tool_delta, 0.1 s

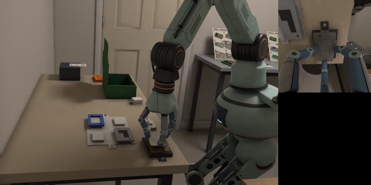R 90 389 753, -1 100 0, 94 1 -35, 49, tips 0 -32 146, 29 17 147, -28 16 146. Camera 439, 3 32 95, 100 -8 0

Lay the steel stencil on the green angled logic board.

R500502504500500496485t500505499i493496498m506497498
